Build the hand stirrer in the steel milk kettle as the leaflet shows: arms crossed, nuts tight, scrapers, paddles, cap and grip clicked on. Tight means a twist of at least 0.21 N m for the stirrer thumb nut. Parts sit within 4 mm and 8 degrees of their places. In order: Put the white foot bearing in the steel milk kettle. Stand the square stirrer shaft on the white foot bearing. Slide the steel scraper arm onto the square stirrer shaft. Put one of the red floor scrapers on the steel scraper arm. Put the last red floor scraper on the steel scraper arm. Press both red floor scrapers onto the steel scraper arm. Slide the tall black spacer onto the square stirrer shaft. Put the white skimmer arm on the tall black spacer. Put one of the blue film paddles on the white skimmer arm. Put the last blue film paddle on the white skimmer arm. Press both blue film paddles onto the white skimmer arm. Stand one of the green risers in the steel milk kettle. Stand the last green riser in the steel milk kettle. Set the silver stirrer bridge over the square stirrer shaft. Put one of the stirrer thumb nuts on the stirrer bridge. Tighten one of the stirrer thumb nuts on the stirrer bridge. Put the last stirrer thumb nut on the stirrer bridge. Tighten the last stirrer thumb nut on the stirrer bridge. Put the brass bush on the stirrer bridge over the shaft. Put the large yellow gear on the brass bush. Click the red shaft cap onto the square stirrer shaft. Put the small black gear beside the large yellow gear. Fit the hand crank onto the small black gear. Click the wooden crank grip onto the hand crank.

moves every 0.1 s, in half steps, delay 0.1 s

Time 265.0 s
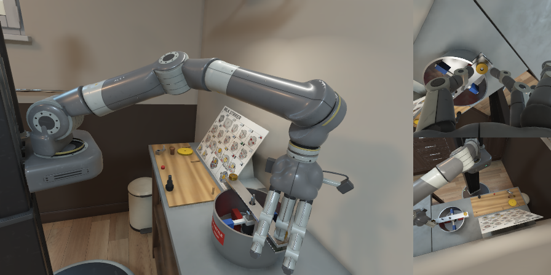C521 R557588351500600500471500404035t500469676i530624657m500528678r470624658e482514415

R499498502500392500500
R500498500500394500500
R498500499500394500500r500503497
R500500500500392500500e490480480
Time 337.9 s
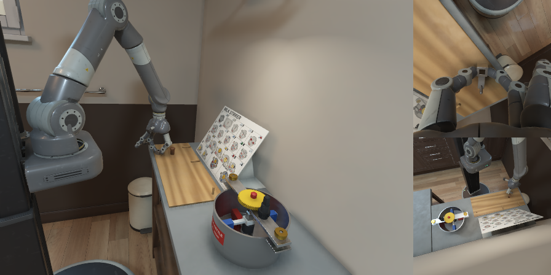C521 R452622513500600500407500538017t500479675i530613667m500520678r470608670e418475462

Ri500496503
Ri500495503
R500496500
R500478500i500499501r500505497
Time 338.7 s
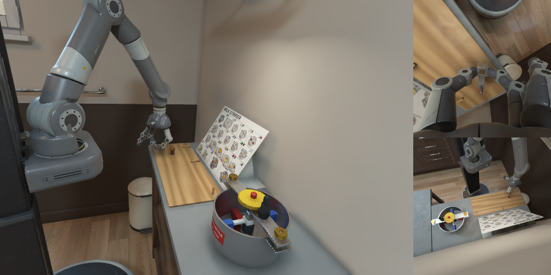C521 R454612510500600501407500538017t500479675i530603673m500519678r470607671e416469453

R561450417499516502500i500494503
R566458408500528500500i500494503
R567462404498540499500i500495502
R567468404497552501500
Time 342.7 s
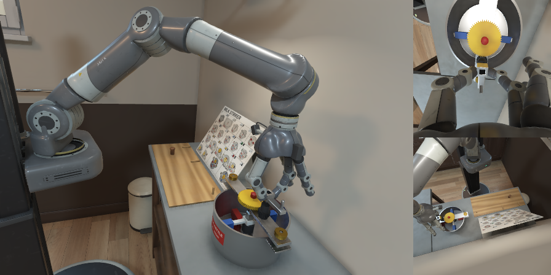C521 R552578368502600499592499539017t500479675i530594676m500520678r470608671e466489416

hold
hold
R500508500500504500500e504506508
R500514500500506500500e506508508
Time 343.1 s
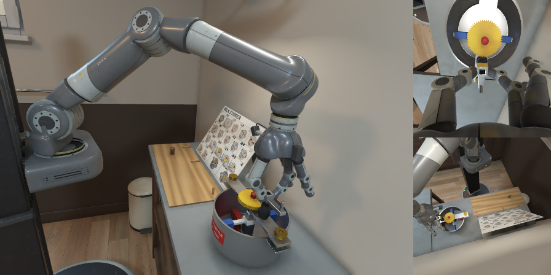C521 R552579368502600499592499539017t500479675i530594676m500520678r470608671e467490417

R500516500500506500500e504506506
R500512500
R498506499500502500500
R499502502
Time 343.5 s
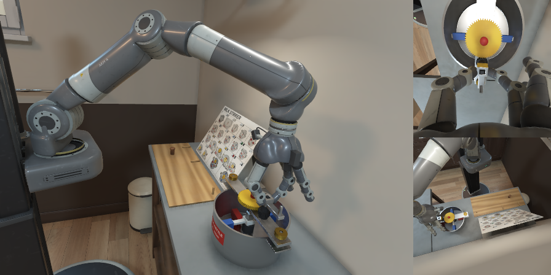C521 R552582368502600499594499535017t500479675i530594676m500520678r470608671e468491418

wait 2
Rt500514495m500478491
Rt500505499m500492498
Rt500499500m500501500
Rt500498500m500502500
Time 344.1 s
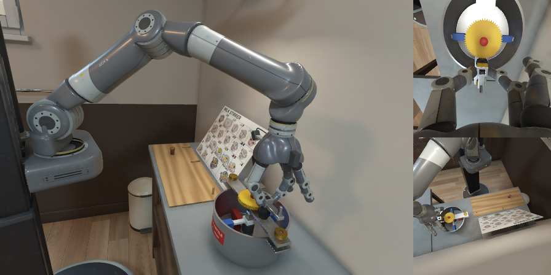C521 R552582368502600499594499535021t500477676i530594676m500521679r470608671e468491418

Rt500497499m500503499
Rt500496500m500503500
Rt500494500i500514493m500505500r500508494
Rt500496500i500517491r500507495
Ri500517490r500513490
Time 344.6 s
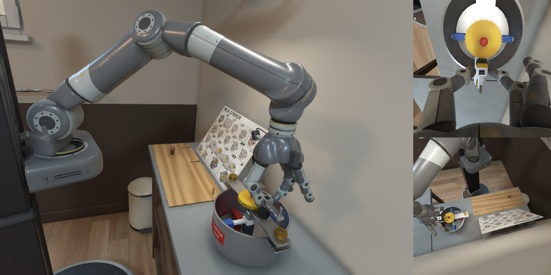C521 R552582368502600499594499535030t500473675i530602673m500526678r470610669e468491418

Ri500516489
R498496499i500513490r500506495
R498478499i500510492r500505495
R496462505r500505496
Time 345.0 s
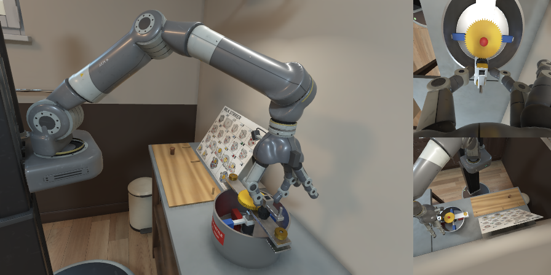C521 R552581368502600499594499535033t500471675i530620660m500527678r470620661e467490418

R484468530
R466484560
R451500585
R443510599
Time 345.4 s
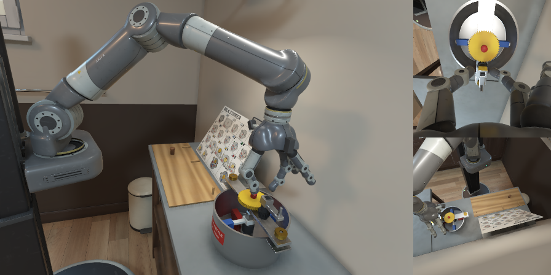C521 R547576377502600499594498535033t500471675i530624657m500527678r470625657e459483424

R441518605e438462555
R440522607e439468552
R440522607e440472542
R439522604e442474536
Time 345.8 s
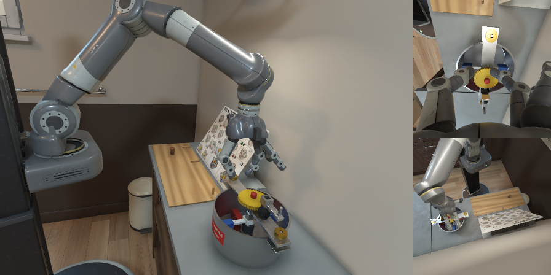C521 R534580401502600499594498535033t500471675i530624657m500527678r470625657e444475435

R439524602
R441524605
R441524605501502503500
R441524605
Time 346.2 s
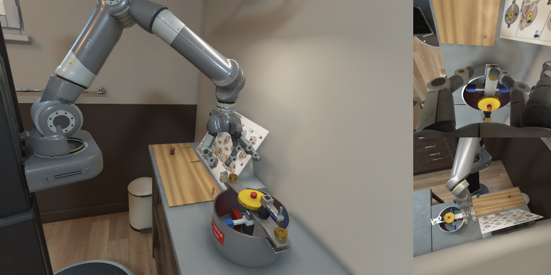C521 R521585424502600499594498535033t500471675i530624657m500527678r470625657e432470441

R441524605
R441524605e458496526
R439524604
R438524606
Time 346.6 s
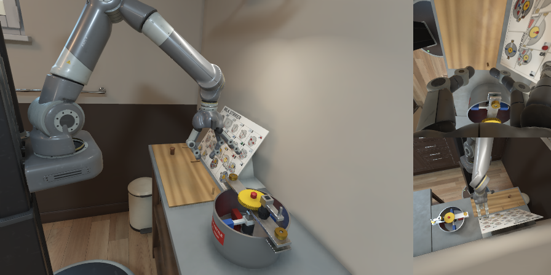C521 R508591447502600499594499534033t500471675i530624657m500527678r470625657e422468447

R441522605
R441524605501500503500
R441524605
R441524603e470512541
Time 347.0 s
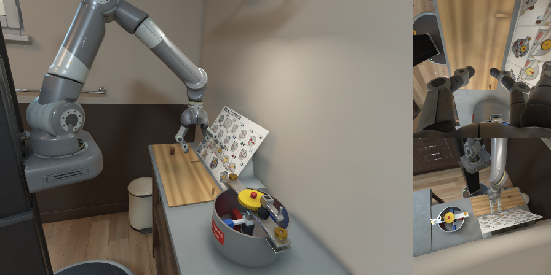C521 R495596471501600499594499534033t500471675i530624657m500527678r470625657e416469453

R439524604
R440526607
R441526603
R442526601
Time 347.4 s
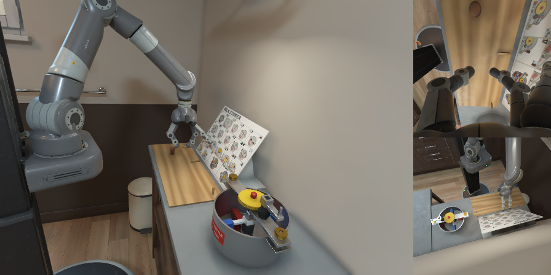C521 R483601491501600499594499534033t500471675i530624657m500527678r470625657e411472461

R446526594
R453528581
R468532555
R482532528e493522527
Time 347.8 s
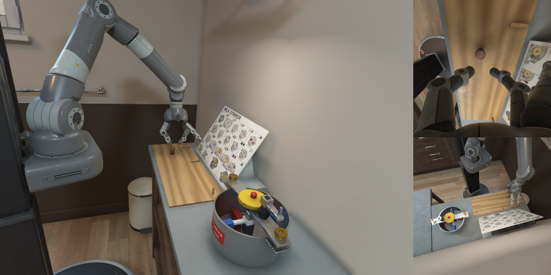C521 R471608514501600499594500534033t500471675i530624657m500527678r470625657e405479472

R495520509
hold
hold
hold
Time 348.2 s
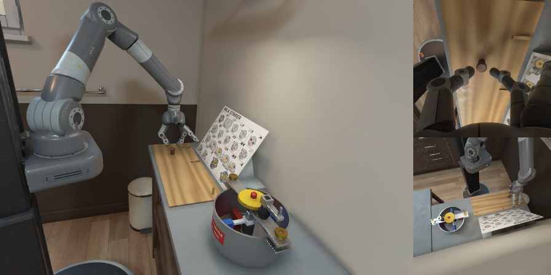C521 R469611516501600500594499534033t500471675i530624657m500527678r470625657e405480474

hold
R501514498
R503528499
R503532499
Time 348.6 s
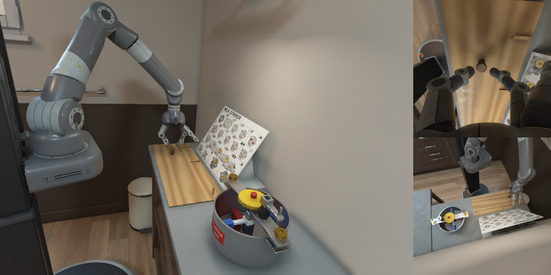C521 R469613516500600500594500534033t500471675i530624657m500527678r470625657e406482475

R500530500
R498526499
R500522500500500500500
hold
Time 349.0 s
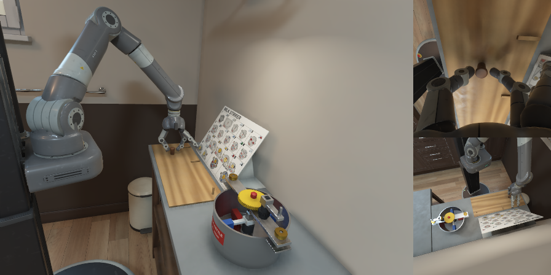C521 R470619516501600500594500534033t500471675i530624657m500527678r470625657e407484477

R500504500
hold
hold
Rt500503501m500495500
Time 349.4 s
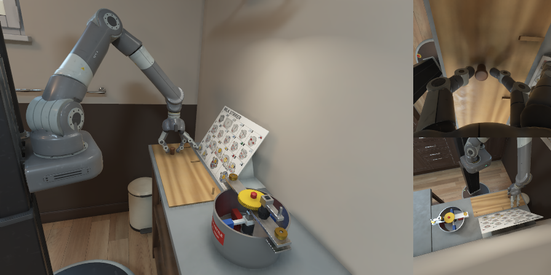C521 R470621516500600500594500534033t500471675i530624657m500527678r470625657e407485478

Rt500511501m500488500
hold
Rt500505499i500499501m500493498r500499501
Rt500509496i500494505m500485493r500495504
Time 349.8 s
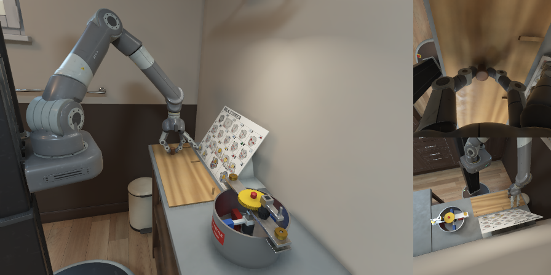C521 R470621516500600500594500534018t500478677i530624657m500520679r470625657e407485478

Rt500515493i500493506m500475488r500493506
Rt500516493i500492506m500475489r500493506
Rt500517493i500492506m500475489r500492506
Ri500492506r500492506
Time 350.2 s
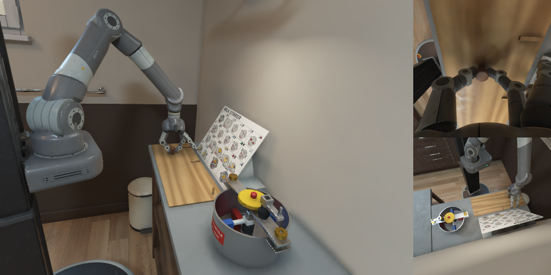C521 R470621516500600500594500534015t500479675i530615665m500518677r470617664e407485478

Rt500516494i500492505m500474489r500492506
Ri500492505r500492505
R501496498i500492505r500492505
R501478496i500492505
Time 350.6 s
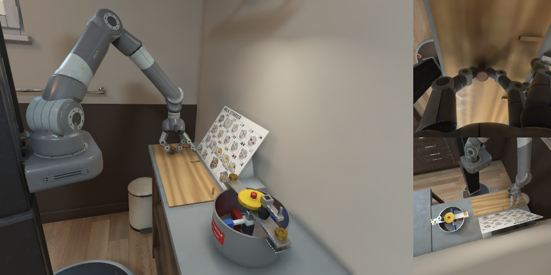C521 R470621516500600500594500534015t500479675i530605671m500518678r470606671e407484478

R505458491i500492504r500494503
R520454464
R536456436
R549460415i500497501r500496502
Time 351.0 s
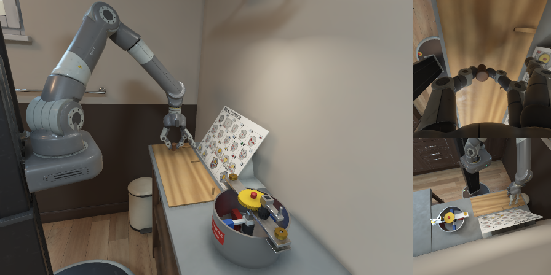C521 R474611508501600500594499534015t500479675i530597675m500518678r470600674e408478471

R554460404
R556462398i500498501r500496502e523474455
R557464396e522478459
R559466397
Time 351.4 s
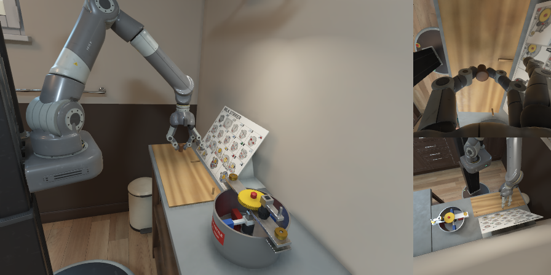C521 R486603486500600500594499534015t500479675i530595676m500518678r470596676e413472459

R559468397
R557468396
R559466397
R559466397
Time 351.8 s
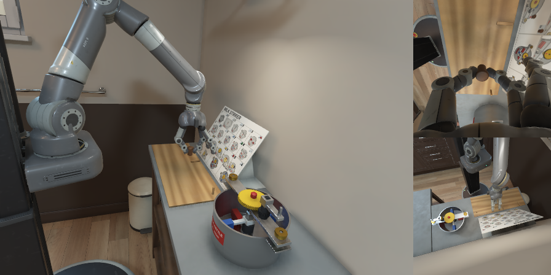C521 R498596463500600500594500534015t500479675i530595676m500518678r470596676e419468450

R559468397
R559466397e528500478
R557466396e530504480
R558468399501498498500e535506478
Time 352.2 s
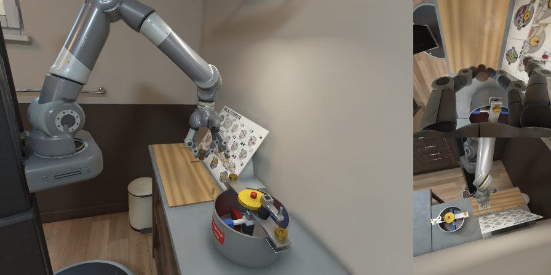C521 R509589443500600500594500534015t500479675i530595676m500518678r470596676e424468445

R559468397
R559466395
R559468397
R559468397
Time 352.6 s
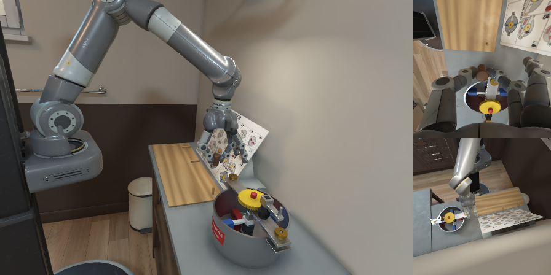C521 R524581417501600501594499535015t500479675i530595676m500518678r470596676e436471438

R557466396
R557466396
R557468396499500497500e558528470
R559468397
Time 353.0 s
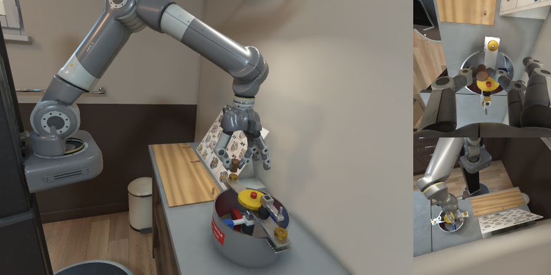C521 R536573393501600501594499535015t500479675i530595676m500518678r470596676e448476431

R559468397
R557470395
R557472396
R554474406
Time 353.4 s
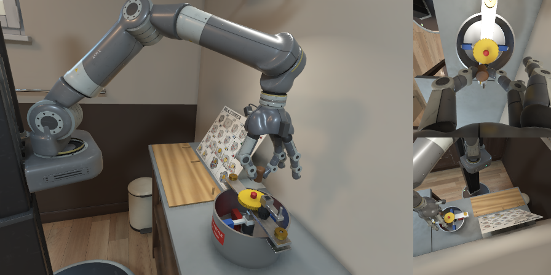C521 R549566370501600500594499535015t500479675i530595676m500518678r470596676e462485418

R547482419
R531502443
R517518468
R508514490
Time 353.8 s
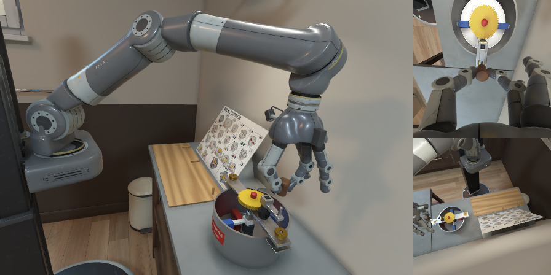C521 R556566357501600501594499535015t500479675i530595676m500518678r470596676e469493408

hold
hold
R499508497503500497500
R499518496508500496500
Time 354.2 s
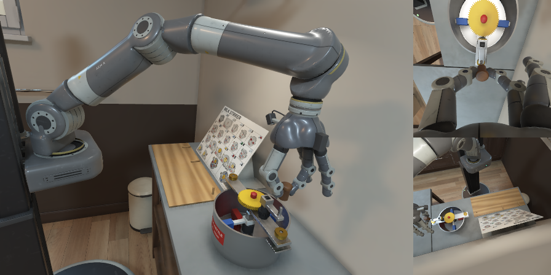C521 R556567356502600501594497535015t500479675i530595676m500518678r470596676e470494407

R499524496507500498500
R500524500505500497500e507506498
R499520502503500499500
R497516501
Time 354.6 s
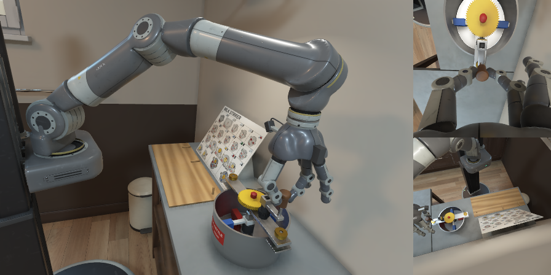C521 R556572356504600505594495535015t500479675i530595676m500518678r470596676e471495406

R500514500
R500512500
R500508500
hold
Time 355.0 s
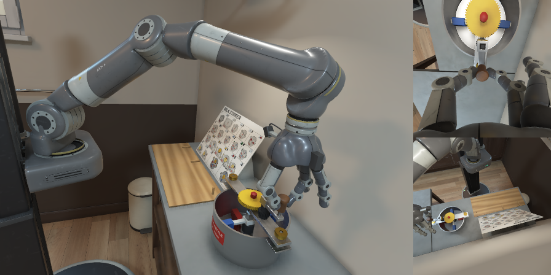C521 R556575356504600505594495535015t500479675i530595676m500518678r470596676e471495406

hold
hold
R499512502t500523490i500501500m500464481
R499526502t500526488m500460478r500499500
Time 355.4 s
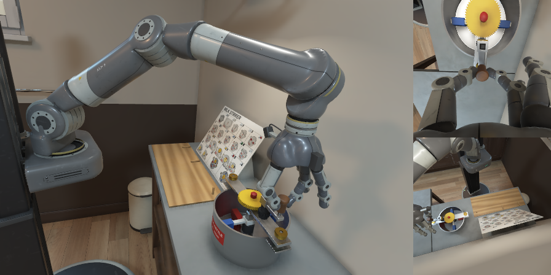C521 R556576356504600505594495535015t500479675i530595676m500518678r470596676e471496406

R499526502i500499500
R500518500i500499500m500460477
R499516502t500526488
R499520502
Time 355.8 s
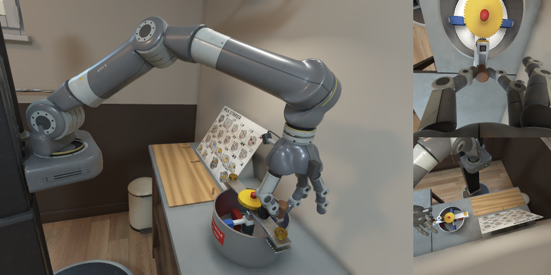C521 R556580356504600505594494535014t500480675i530595676m500517677r470595676e472496406

hold
hold
R499514504
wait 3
R499508504t500521491m500467484
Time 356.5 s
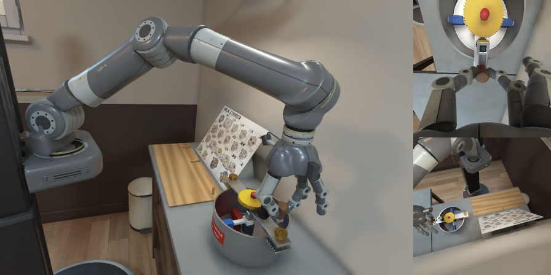C521 R556580356504600505594494535014t500480675i530595676m500517677r470595676e472496406

R499502504t500508497m500487495
Rt500499500m500500501
R501500503t500498500m500501500
R501486503t500497500m500502500
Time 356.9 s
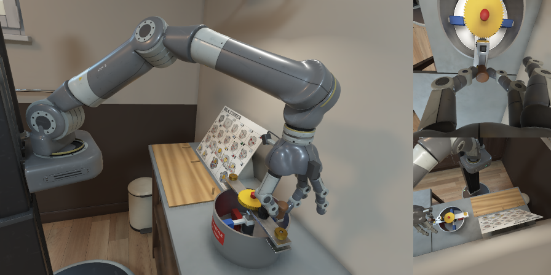C521 R556580356504600505594494535017t500479675i530595676m500519678r470595676e472496406

R499466502t500496500m500503499
R498446499t500488500i500514493m500512499r500513493
R498440499t500486500i500520489m500513500r500520489
R500450500i500522486r500520488
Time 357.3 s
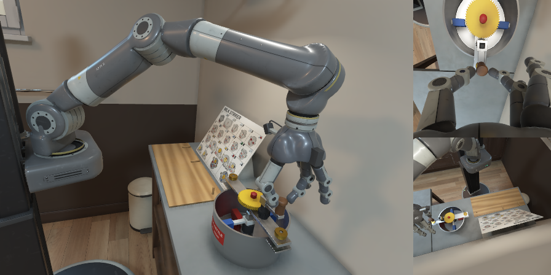C521 R556571356504600505594495535033t500471675i530602673m500527677r470602673e471495406

R500464500t500496501i500515489m500504501r500516489
R500480500i500511492m500500501r500511491
Rt500501500
Rt500501500i500504497m500499500r500503497
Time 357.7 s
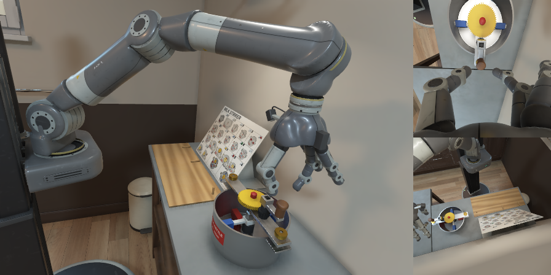C521 R556565356504600505594495535045t500464676i530622659m500533678r470621660e469493405

Rt500501500i500502498r500505496
R498496499t500496500m500504500
R491480503t500488500m500513500r500504497
R479464508t500480500m500521500r500501499
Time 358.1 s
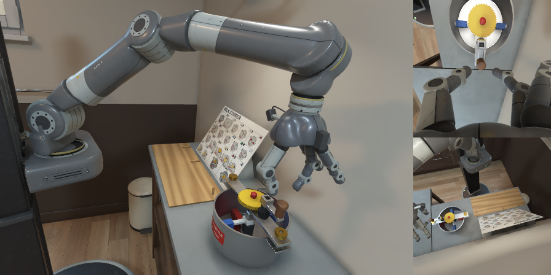C521 R556564356504600505594495535048t500463676i530621660m500535678r470624657e469493405

R462452515499500502500t500474500i500503497m500525500e472466522
R448450517497500503500t500473500i500503497m500527500
R441452521t500480500i500503497
R438452522497500503500i500503497m500510499r500502498
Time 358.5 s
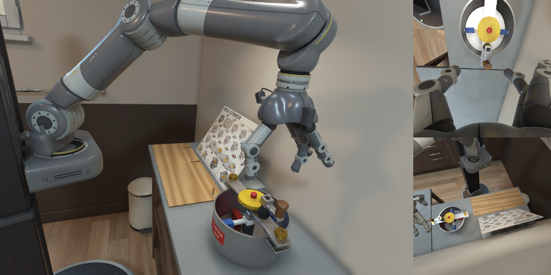C521 R547554360503600504594496535105t500436676i530619662m500565679r470623659e463485409

R437454519494500504500i500503497
R438456522i500507494
R438458522496500505500r500503497
R439462520i500508493
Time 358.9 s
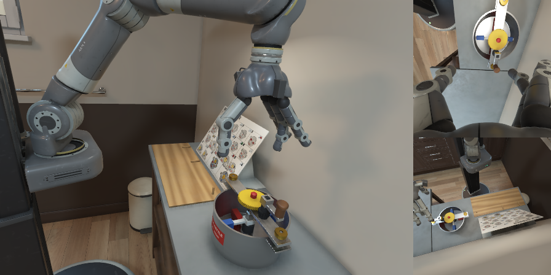C521 R531543365502600501594498535118t500429676i530622660m500570678r470623659e446472416

R450476517i500503497
R462488513
R480496508
R495498503499500502500
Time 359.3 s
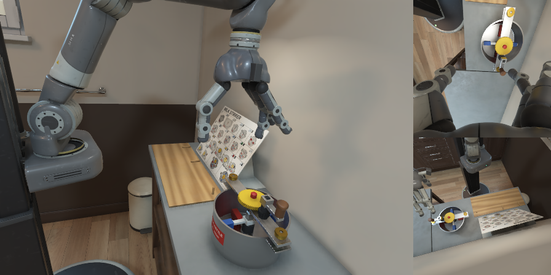C521 R523539368501600500594499535119t500428676i530625657m500570678r470622659e437467417

hold
hold
hold
hold
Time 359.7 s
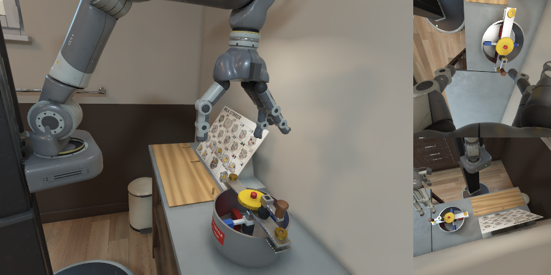C521 R523539368500600500594500535119t500428676i530625657m500570678r470622659e437467417

hold
hold
hold
hold
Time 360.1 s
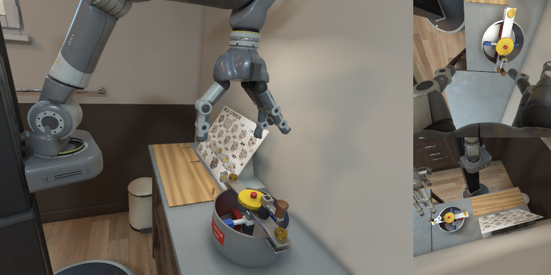C521 R523539368500600500594500535119t500428676i530625657m500570678r470622659e437467417

hold
hold
hold
hold
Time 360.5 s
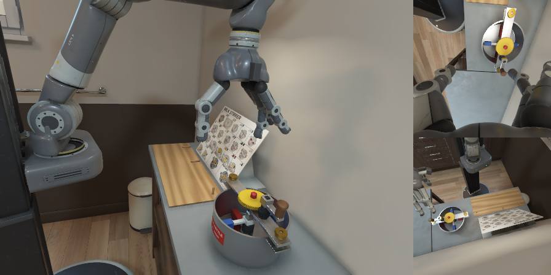C521 R523539368500600500594500535119t500428676i530625657m500570678r470622659e437467417

done
